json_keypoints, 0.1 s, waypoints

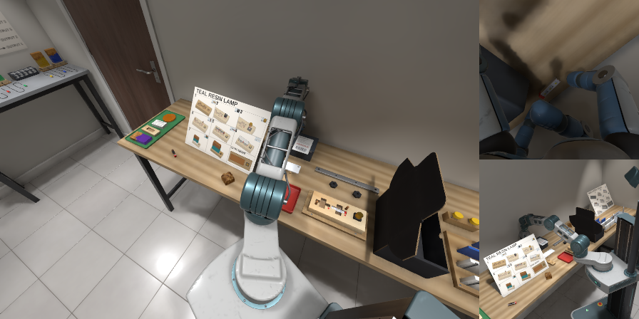R 480 -595 61, 9 -16 -98, 45 -87 18, 82, tips 0 -125 137, 29 0 158, 0 -23 98, -54 0 158. Base. Camera 3 115 699, 53 -41 -74, -61 -79 0
{"arm": {"points": [469.6, -576.1, 179.1, 456.9, -550.4, 51.8, 503.0, -639.7, 70.2], "thumb": [0.0, -124.6, 136.9], "index": [28.5, 0.0, 157.5], "middle": [0.0, -23.5, 98.4], "ring": [-53.6, 0.0, 157.7]}, "base": [0.0, 0.0, 0.000]}

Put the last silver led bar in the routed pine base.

{"arm": {"points": [466.0, -579.1, 172.7, 453.4, -553.4, 45.4, 499.5, -642.7, 63.9], "thumb": [0.0, -126.1, 135.4], "index": [28.2, 0.0, 157.4], "middle": [0.0, -23.4, 99.4], "ring": [-54.1, 0.0, 157.3]}, "base": [0.1, 0.0, 0.000]}
